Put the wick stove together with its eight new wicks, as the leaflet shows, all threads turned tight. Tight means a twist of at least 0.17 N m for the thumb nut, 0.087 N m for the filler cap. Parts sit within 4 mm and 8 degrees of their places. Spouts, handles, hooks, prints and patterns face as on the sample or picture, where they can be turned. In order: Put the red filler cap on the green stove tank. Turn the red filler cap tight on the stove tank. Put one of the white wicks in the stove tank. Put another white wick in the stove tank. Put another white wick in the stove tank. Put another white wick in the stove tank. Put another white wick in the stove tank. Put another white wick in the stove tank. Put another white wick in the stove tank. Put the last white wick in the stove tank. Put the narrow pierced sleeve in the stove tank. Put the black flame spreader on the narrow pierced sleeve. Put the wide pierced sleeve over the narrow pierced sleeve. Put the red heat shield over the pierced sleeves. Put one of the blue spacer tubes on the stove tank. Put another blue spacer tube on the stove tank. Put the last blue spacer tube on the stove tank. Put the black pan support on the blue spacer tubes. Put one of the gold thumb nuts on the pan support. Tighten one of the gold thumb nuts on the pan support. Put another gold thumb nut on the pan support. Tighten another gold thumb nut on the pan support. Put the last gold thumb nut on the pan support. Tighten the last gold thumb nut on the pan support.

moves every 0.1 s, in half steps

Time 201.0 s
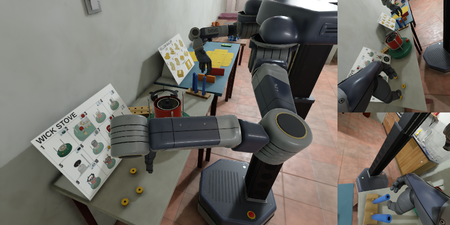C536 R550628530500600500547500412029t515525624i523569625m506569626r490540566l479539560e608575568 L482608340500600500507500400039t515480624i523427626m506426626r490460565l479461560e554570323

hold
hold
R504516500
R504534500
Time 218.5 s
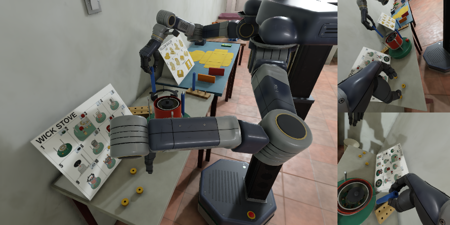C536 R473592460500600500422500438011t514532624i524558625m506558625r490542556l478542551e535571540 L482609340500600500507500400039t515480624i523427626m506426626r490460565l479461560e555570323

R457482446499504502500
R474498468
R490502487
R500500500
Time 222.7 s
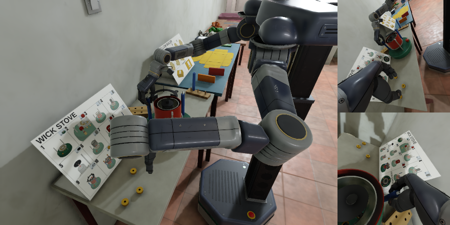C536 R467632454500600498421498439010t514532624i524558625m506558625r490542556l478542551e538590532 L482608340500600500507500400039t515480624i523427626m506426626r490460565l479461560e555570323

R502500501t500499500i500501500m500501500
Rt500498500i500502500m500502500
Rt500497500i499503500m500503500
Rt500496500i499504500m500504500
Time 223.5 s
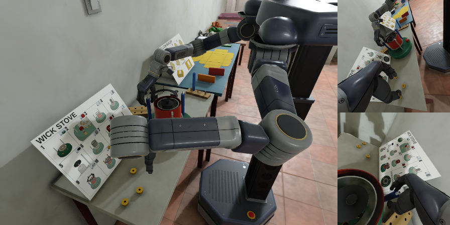C536 R467632454500600498421498439029t514525624i524569625m506569625r490542560l478540555e538590532 L482609340500600500507500400039t515480624i523427626m506426626r490460565l479461560e555570323

Rr500500503l500500503
R502498501r500500502l500500502
R502494501r500500502
R504474501
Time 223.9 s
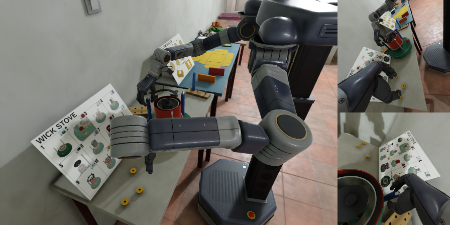C536 R467631454500600498421498439030t514524624i524569625m506569625r490542564l478540558e537590532 L482609340500600500507500400039t515480624i523427626m506426626r490460565l479461560e555570323

R504452501r500499501l501500501
R508434507500498500500r500499501
R515424517500494500500
R529426540500488500500r500499501l500499501e509468536
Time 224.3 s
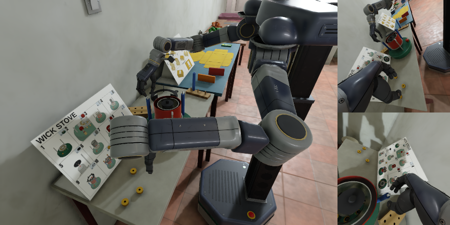C536 R469618456499600498422498437030t514524624i524569625m506569625r490541565l479540559e536585534 L482609340500600500507500400039t515480624i523427626m506426626r490460565l479461560e555570323

R545436565500484500500e528476554
R558456581500478500500e547494561
R565474586500474500500e557506561
R566486589501474498500
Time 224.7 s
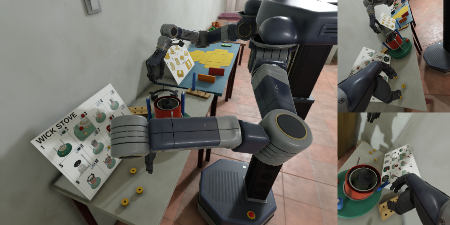C536 R480608472499600498433498426030t514524624i524569625m506569625r490540566l478539560e546583548 L483609340500600500507500400039t515480624i523427626m506426626r490460565l479461560e555570323

R566494589501476498500
R566498589500478500500
R565500590501480498500e577516539
R567502591501480498500e577508535
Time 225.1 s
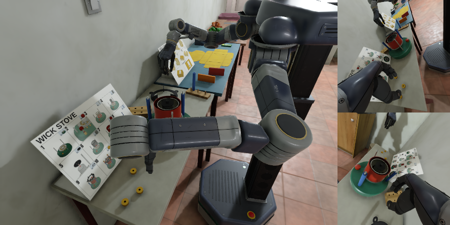C536 R496607494500600498448498415030t514524624i524569625m506569625r490540566l478539560e563587558 L482608340500600500507500400039t515480624i523427626m506426626r490460565l479461560e555570323

R567502591503478499500
R565502590503478499500
R566500589501478498500
R566500589501478498500
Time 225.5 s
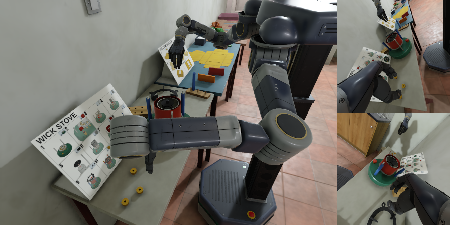C536 R511607513500600499463499407030t514524624i524569625m506569625r490540566l478539560e580590563 L482608340500600500507500400039t515480624i523427626m506426626r490460565l479461560e554570323

R565502590500480500500e565502511
R565506590500478500500e561498509
R566512589501476498500e560484511
R563524585501474498500e562462518
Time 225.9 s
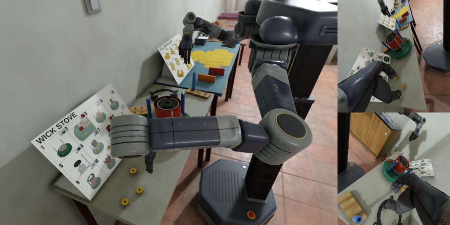C536 R525609533499600499480499402030t514524624i524569625m506569625r490540566l478539560e595589565 L482608340500600500507500400039t515480624i523427626m506426626r490460565l479461560e554570323

R560538582501472498500e561448520
R552560570501478498500e553468508
R541574553500486500500e537502493
R524570531502492501500e518522488
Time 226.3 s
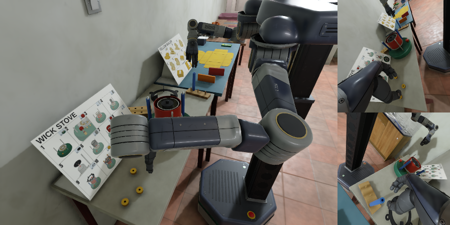C536 R535623546500600499494499400030t514524624i524569625m506569625r490540566l478539560e607584566 L483608340500600500507500400039t515480624i523427626m506426626r490460565l479461560e554570323

R510556513503494499500e504522491
R504532501e500512496
hold
hold
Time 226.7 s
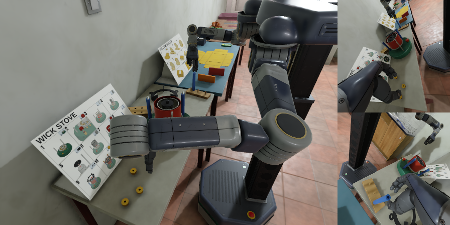C536 R536629547500600500496500400030t514524624i524569625m506569625r490540566l478539560e607587564 L482608340500600500507500400039t515480624i523427626m506426626r490460565l479461560e554570323

R502498501
hold
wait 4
R501500498
hold
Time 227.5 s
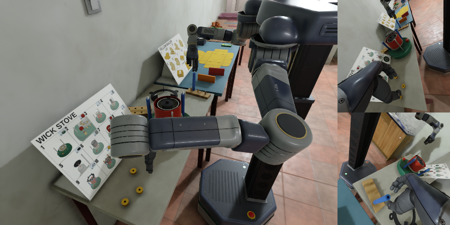C536 R536628547500600500496500400030t514524624i524569625m506569625r490540566l478539560e607587565 L482608340500600500507500400039t515480624i523427626m506426626r490460565l479461560e554570323

hold
hold
R502516501
R500534500
R501538498
